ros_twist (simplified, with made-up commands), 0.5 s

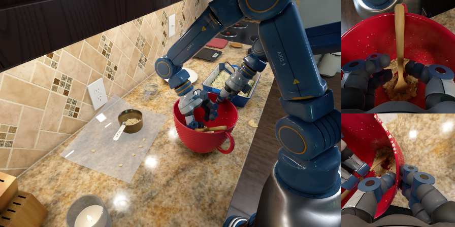R 166 430 1058, -31 41 -86, 92 -9 -38, 1, tips 0 -13 116, 15 11 120, -15 12 120. L 36 441 1045, -6 -68 -73, -95 26 -17, 21, tips 0 23 108, 15 -21 109, -15 -21 109. Camera -435 306 1491, 65 37 -66, 50 -86 1

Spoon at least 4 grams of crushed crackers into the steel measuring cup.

right_twist: {linear: {x: 0.000, y: 0.000, z: 0.000}, angular: {x: 0.00, y: 0.00, z: 0.00}}
right_gripper: {position: 0.000}
right_thumb: {thumb_x: 0.000, thumb_y: 0.000, thumb_z: 0.000}
right_index: {index_x: 0.000, index_y: 0.000, index_z: 0.000}
right_middle: {middle_x: 0.000, middle_y: 0.000, middle_z: 0.000}
left_twist: {linear: {x: -0.008, y: -0.022, z: -0.020}, angular: {x: -0.08, y: -0.01, z: -0.04}}
left_gripper: {position: 0.022}
left_thumb: {thumb_x: 0.000, thumb_y: 0.000, thumb_z: 0.000}
left_index: {index_x: 0.000, index_y: 0.000, index_z: 0.000}
left_middle: {middle_x: 0.000, middle_y: 0.000, middle_z: 0.000}
